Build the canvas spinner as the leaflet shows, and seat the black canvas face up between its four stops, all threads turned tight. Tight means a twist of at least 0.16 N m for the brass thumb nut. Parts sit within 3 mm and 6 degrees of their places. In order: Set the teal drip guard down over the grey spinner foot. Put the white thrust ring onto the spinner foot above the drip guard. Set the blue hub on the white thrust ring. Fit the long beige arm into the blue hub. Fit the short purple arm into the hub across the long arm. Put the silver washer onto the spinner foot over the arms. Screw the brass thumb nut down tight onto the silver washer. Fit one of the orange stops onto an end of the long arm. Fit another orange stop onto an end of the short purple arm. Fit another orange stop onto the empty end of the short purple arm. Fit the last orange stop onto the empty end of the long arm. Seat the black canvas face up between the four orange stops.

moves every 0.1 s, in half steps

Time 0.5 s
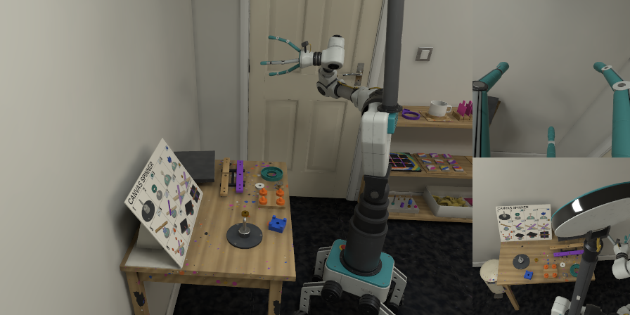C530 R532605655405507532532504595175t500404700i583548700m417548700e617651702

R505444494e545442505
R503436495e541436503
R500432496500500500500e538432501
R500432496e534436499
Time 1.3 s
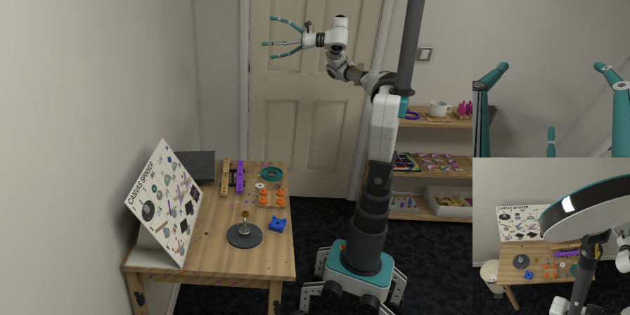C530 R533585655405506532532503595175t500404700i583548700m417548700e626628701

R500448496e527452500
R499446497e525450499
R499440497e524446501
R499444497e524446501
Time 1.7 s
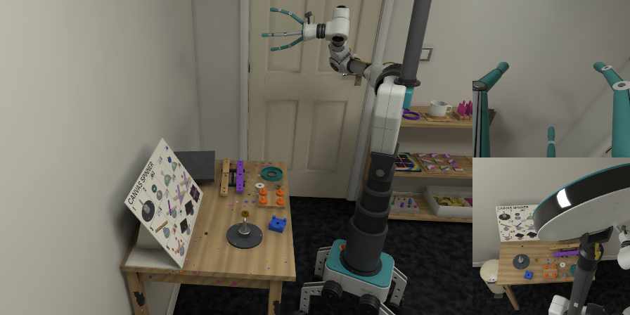C530 R533576655405506532532503595175t500404700i583548700m417548700e629619701

R499446497e523450503
R500448496e521450502
R500446496e520448501
R500444496e521448504
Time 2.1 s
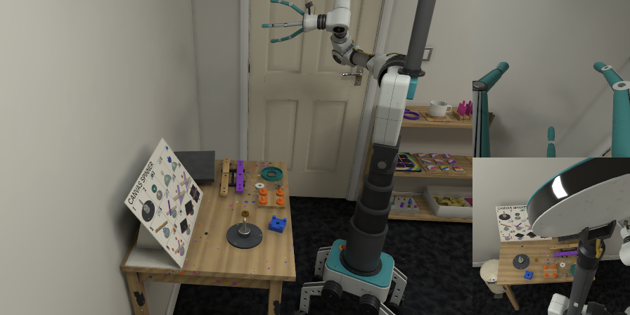C530 R532567655405506532532503595175t500404700i583548700m417548700e631609701

R499446497e520446501
R499454497e521450502
R499464497e522460505
R500476496e519472503
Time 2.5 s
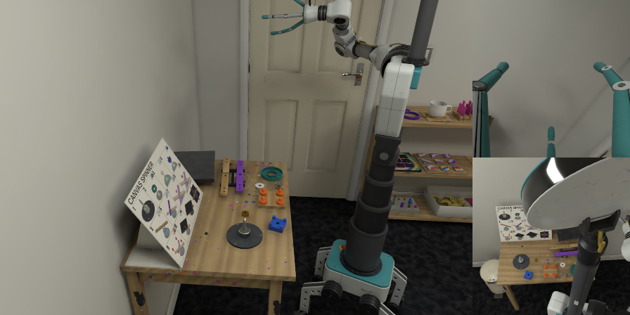C530 R532559655405507532532503595175t500404700i583548700m417548700e633600701

hold
hold
hold
hold
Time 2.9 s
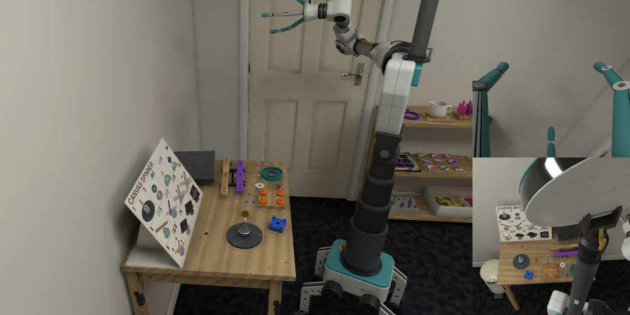C530 R532558655405507532532503595175t500404700i583548700m417548700e633598701

B500502501
B498508504
B496517509
B494527515
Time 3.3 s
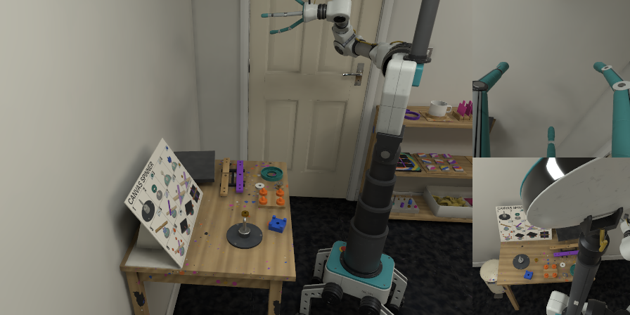C530 R530558651405506530530504595175t500404700i583548700m417548700e630598697

R494496481501500498500 B492536521
B490545525
B488552529
B486557533
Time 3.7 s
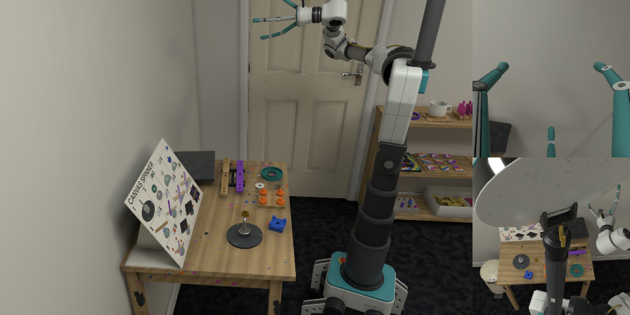C530 R518558620403507522523503597175t500404700i583548700m417548700e614597677

R503496495 B485561536
B484565537
B484567538
B483568539
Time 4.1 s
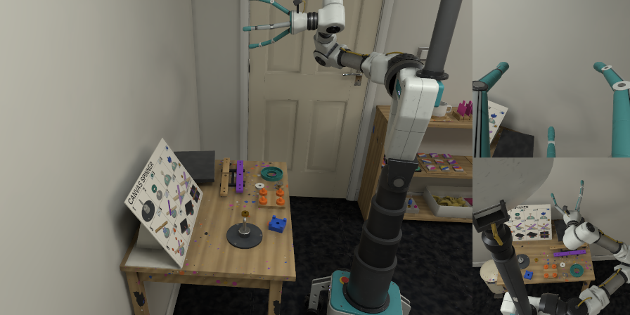C530 R506557577401507511512503599175t500404700i583548700m417548700e597597646

B483568540
B483566538
B485563536
B486558533
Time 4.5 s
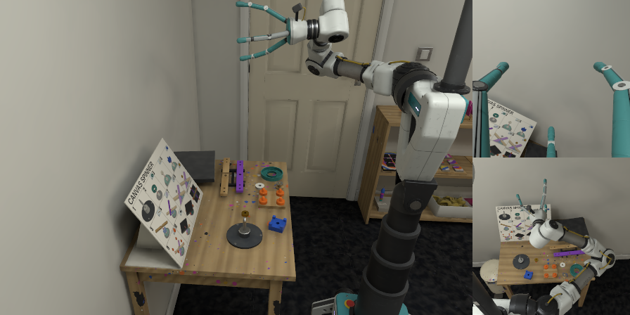C530 R499557533400507501501503600175t500404700i583548700m417548700e583597612

B487552530
B489545526
B491538522
B494529517
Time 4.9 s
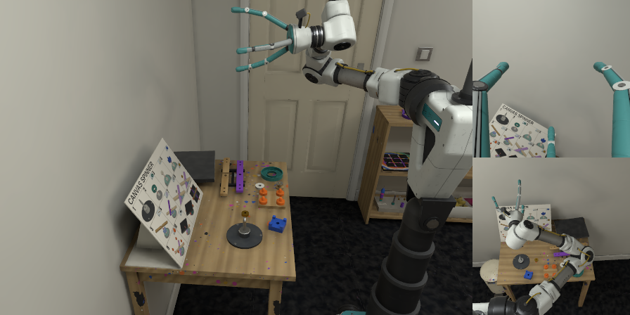C530 R498557504400507493493503600175t500404700i583548700m417548700e575598588

B496520512
B498510506
hold
hold
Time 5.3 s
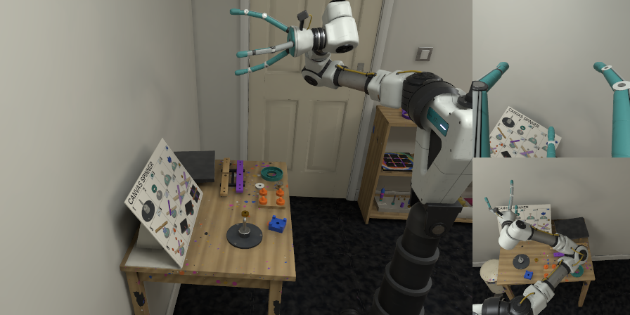C530 R497557498401507492492503600175t500404700i583548700m417548700e573598581

hold
hold
hold
hold
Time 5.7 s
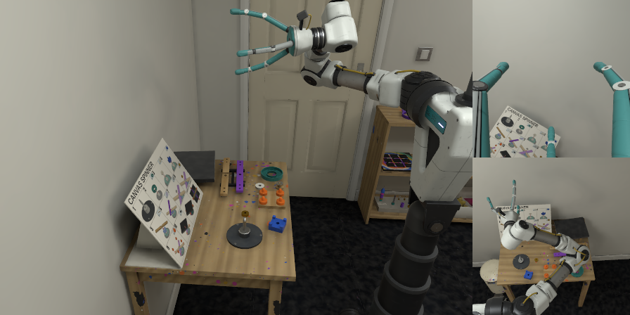C530 R498558500401507492492503600175t500404700i583548700m417548700e573598581

hold
hold
hold
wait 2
R497510501498502499500
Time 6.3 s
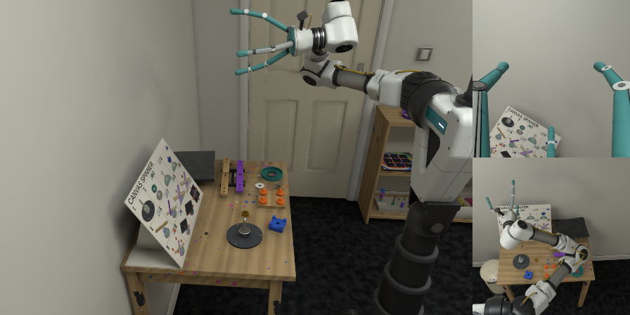C530 R498557499401507492492503600175t500404700i583548700m417548700e572597580

R487538509492504494500e520522517
R472580524485508486500e536530527
R462626539478514477500e547544535
R457672557472520472500e566556547
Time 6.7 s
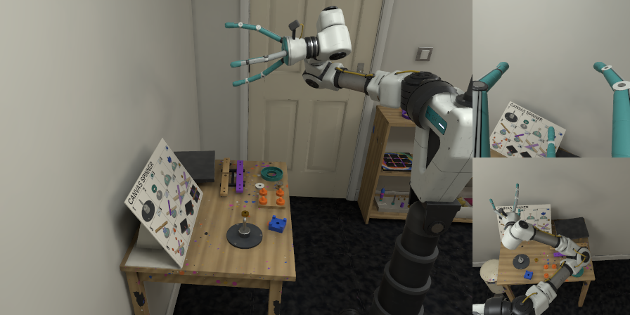C530 R493569503401513495496511599175t500404700i583548700m417548700e576602583

R463716569465524467500e579564547
R478750579463528463500e594562553
R501772586462532460500e603556553
R528780591464534461500e610544549
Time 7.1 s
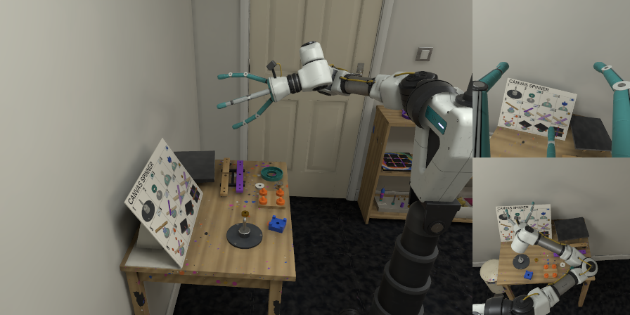C530 R488611517406534505516531594175t500404700i583548700m417548700e590612591

R555774591465536462500e608532544
R575756586469534464500e603518539
R589724577473532466500e592508531
R591684564479528471500e577498526
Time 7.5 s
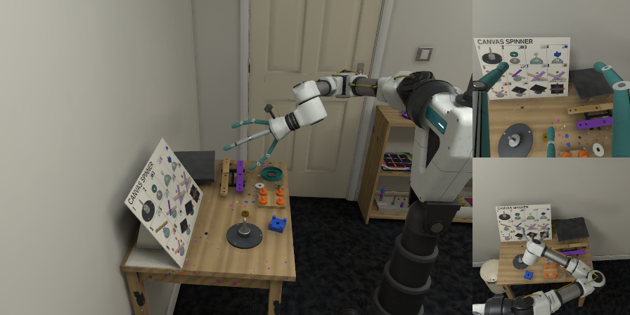C530 R500658533417554514541542581175t500404700i583548700m417548700e607617598

R578636549485522477500
R556588531490514484500
R530544515
R513516505497504496500
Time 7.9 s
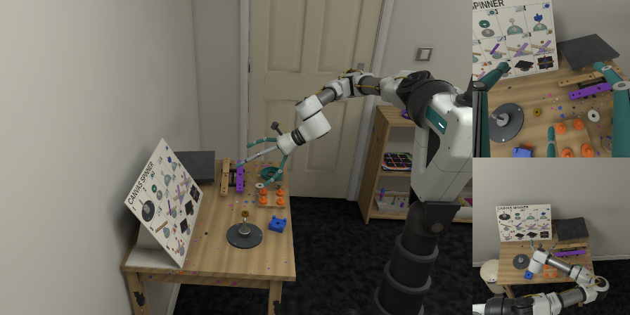C530 R511677540425564518554542573175t500404700i583548700m417548700e614617600

hold
hold
hold
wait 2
R503494495
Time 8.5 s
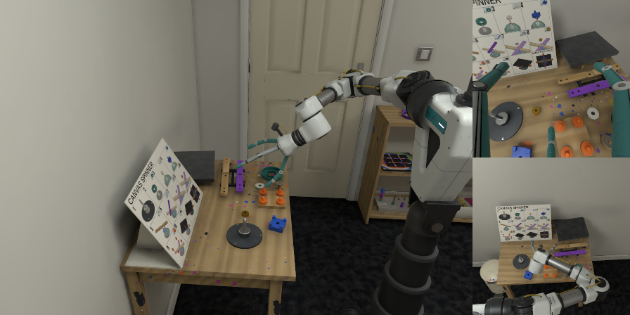C530 R511678540426564518555542572175t500404700i583548700m417548700e614617600

R501492494
hold
hold
hold
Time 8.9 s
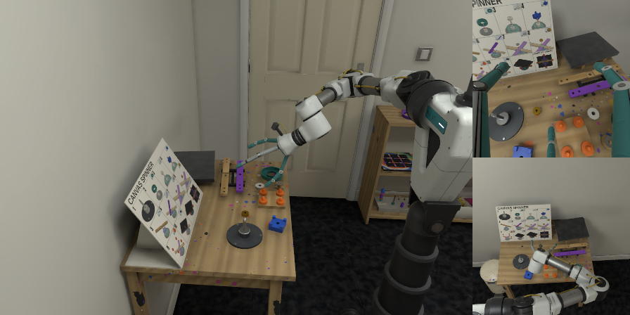C530 R511677540426564518554542572175t500404700i583548700m417548700e614617600

R509504513499500493500t500502500i498499500m502499500
R517510533497500485500t500508500i493496500m507496500
R524516559495500475500t500512500i490494500m510494500
R531520576491500469500t500511500i490494500m510494500
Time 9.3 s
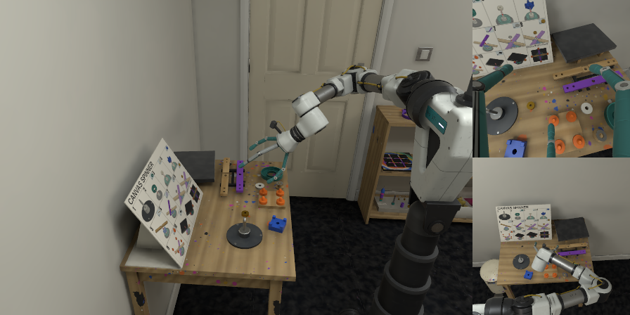C530 R514680546432572517558538572158t500414700i574543700m426543700e617613601

R534524587491500464500t500511500i491495500m510495500
R535526590490500463500t500511500i490495500m510495500
R533526589490500461500t500511500i491495500m509495500
R532526591490500461500t500511500i491494500m509494500
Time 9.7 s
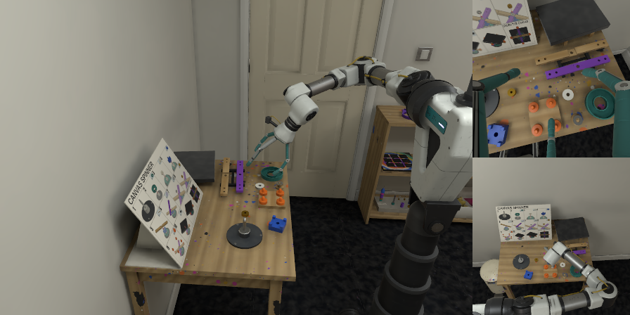C530 R521686562450586513566528570131t500428700i562536700m438536700e626605604

R533528589490500461500t500505501i493496501m507496501
R531530588489500461500t500521500i474485500m527485500
R531534588490500459500t500502500i498499500m501499500
R529536584489500456500t500513499i485492499m514492499
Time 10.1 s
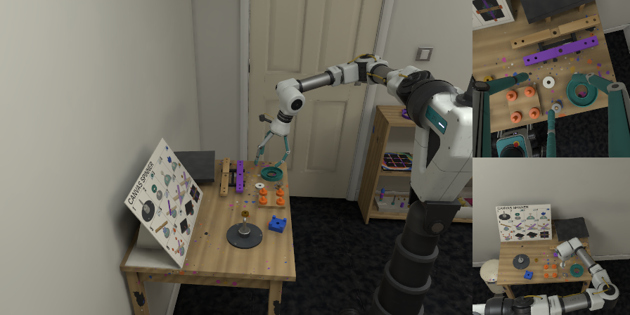C530 R527693577472596507571516568101t500441700i548528701m452528701e629603605

R527540579490500454500t500490499i512507499m487507499
R525542574489500456500
R524548566491500464500
R526556563495500475500
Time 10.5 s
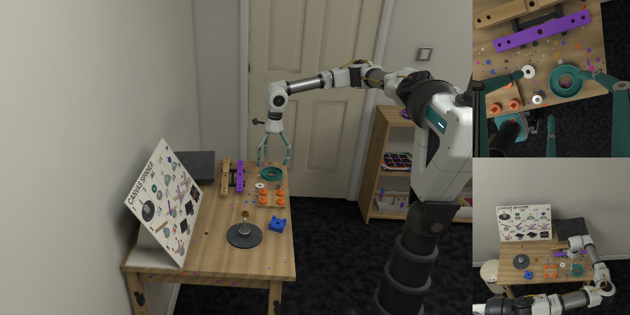C530 R533701590496600501574503568118t500434699i556533700m444533700e623608603

R526568554
R522576545500500496500
R515572528
R509560513
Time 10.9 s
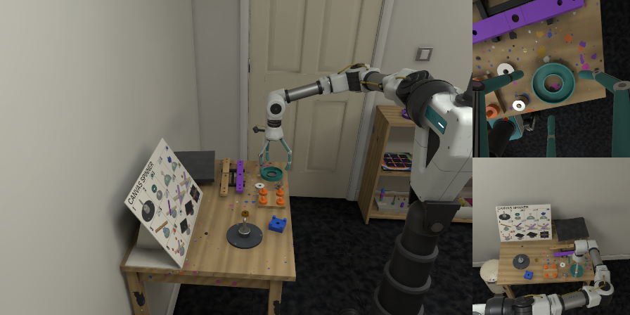C530 R536714597500600500574500568118t500434699i556533700m443533700e622612602

R504536502
hold
hold
hold
R501508498
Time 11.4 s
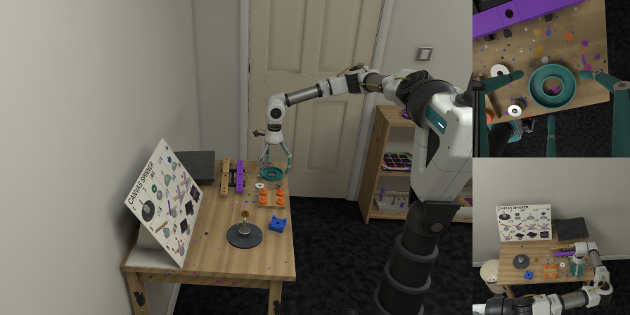C530 R537717597500600500573500568118t500434699i556533700m443533700e621614602

R501520498
R502528496
R502528496
R502518496
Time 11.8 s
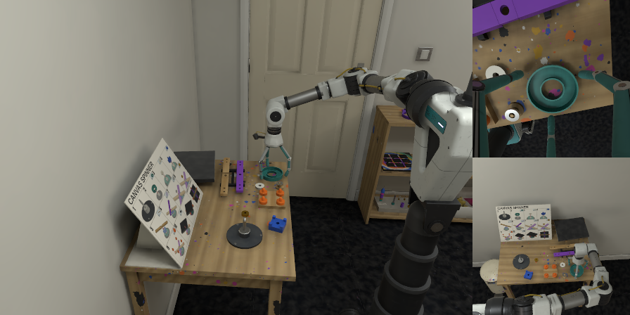C530 R536722597500600500574500568118t500434699i556533700m443533700e620616601

hold
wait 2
Rt500503500i498499500m502499500
Rt500506500i496497500m504498500
hold
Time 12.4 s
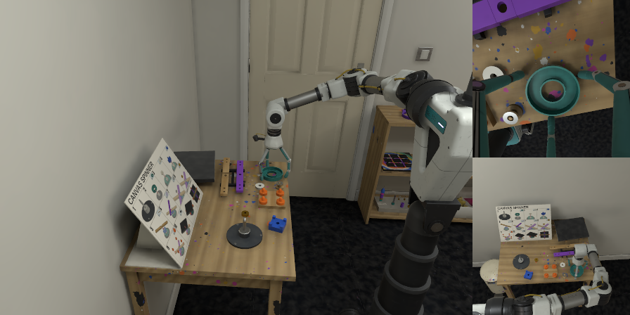C530 R536723597500600500574500568114t500437699i555532700m445532700e620616601

Rt500506500i496497500m504498500
Rt500506500i496498500m504497500
Rt500506500i496498500m504497500
Rt500505500i496498500m504497500
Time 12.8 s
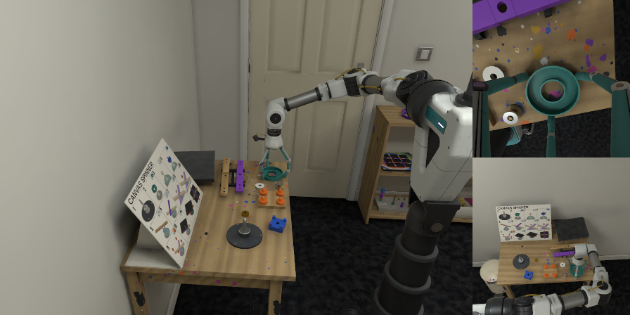C530 R536723597500600500574500568101t500445699i550529699m450529700e620616601

Rt500505500i496498500m504498500
Rt500501500i499500500m501500500
Rt500505500i493496500m507496500
Rt500511499i486492499m514492499
Rt500515498i480488498m520488498
hold
R502488496t500514499
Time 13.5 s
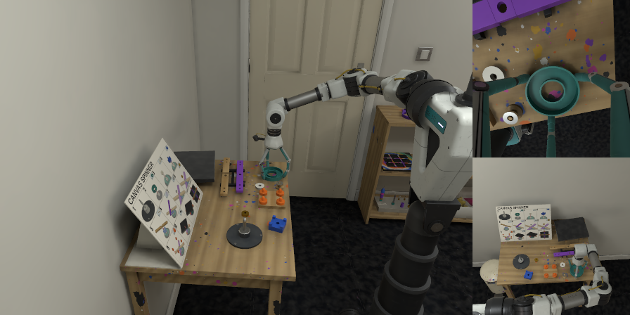C530 R536723597500600500574500568096t500448699i548528699m452528699e620616601

R502476496
R497460485
R490450466
R480448434501508498500
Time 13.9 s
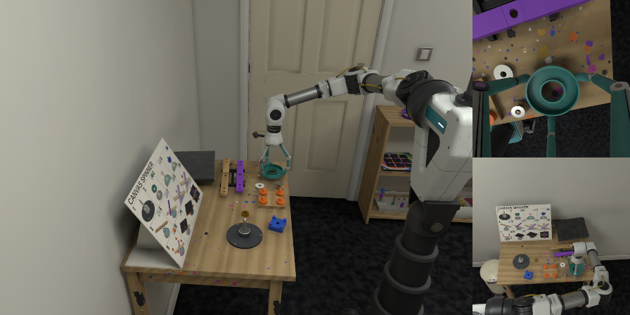C530 R535717594500600500574500568096t500448699i548528699m452528699e620615602

R470448404501514498500e470502493
R463452383501520498500
R462454377500520500500
R461458374500520500500
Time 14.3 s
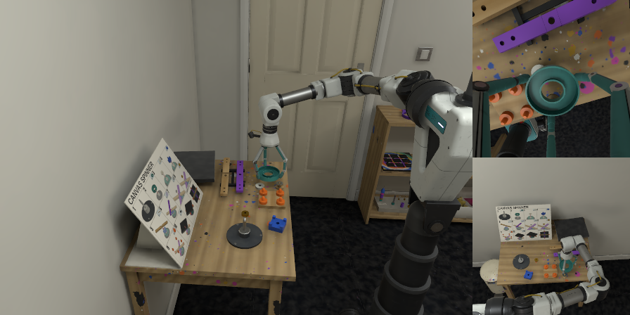C530 R529709576500600501581500559096t500448699i548528699m452528699e614616600

R461458374500518500500
R462458373500518500500
R462458373498518499500
R462458373500518500500
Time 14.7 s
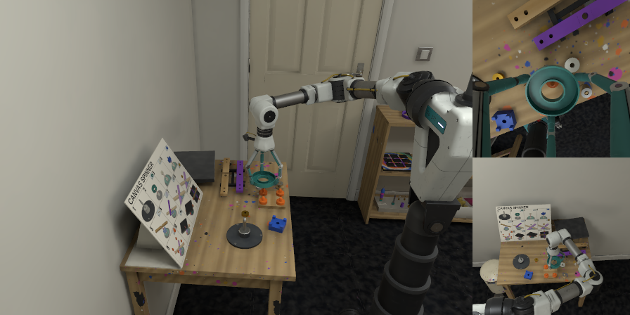C530 R522703554500600500587500550096t500448699i548528699m452528699e603620595

R461458374500518500500
R461458374500518500500
R461458374500518500500
R462458373500518500500
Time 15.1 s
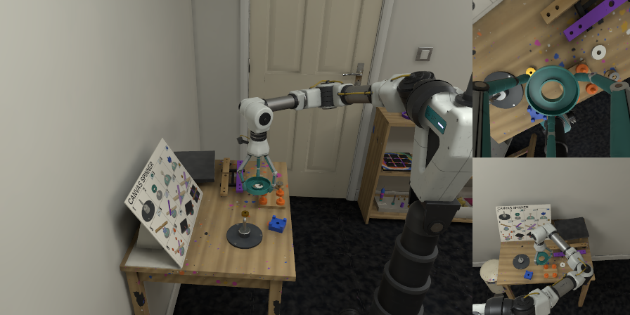C530 R515696533500600500592500540096t500448699i548528699m452528699e588625587

R462458373500518500500
R461460374500518500500i481490498
R461462374500518500500
R462472373500520500500
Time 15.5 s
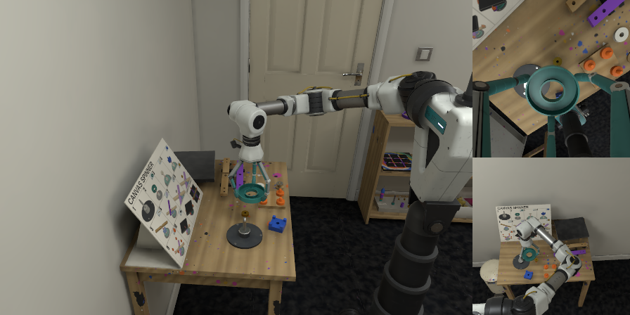C530 R508690511501600500595499530096t500449699i547528699m452528699e573627574

R463492378500520500500
R472536405
R483580437499508502500
R493610470
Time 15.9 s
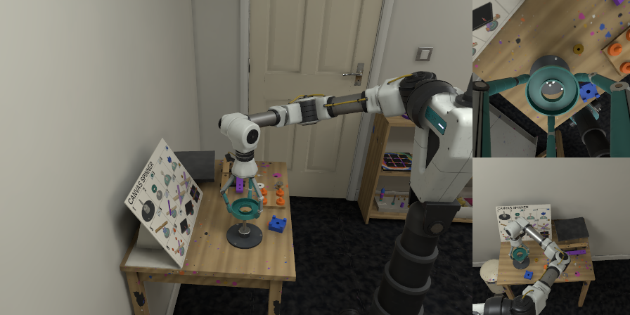C530 R504697496501600500597499522096t500449699i547528699m451528699e564630561

R501616489
R501594498
R503570499
R503538499
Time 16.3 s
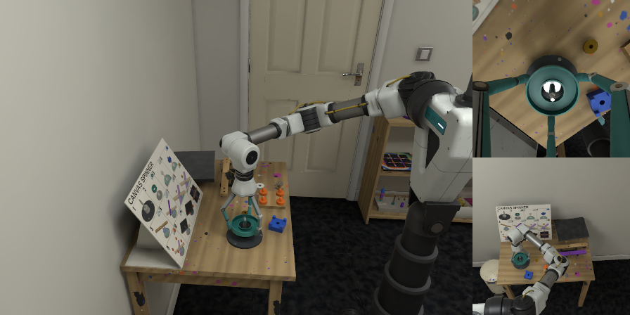C530 R503713496501600500598499522096t500449699i547528699m451528699e566637559

hold
hold
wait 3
R499498497
R498500499
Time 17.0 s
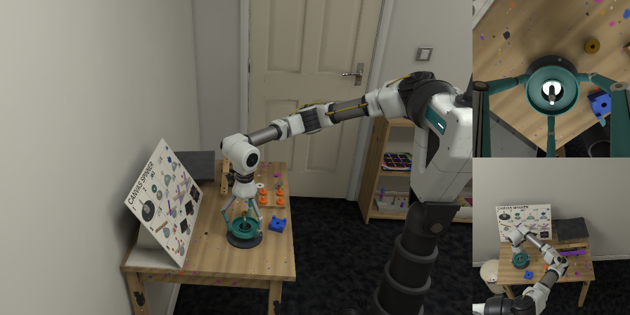C530 R503714496500600500598500522096t500449699i547528699m451528699e567638558

R499502497
R501504498
R501506498
R501508498
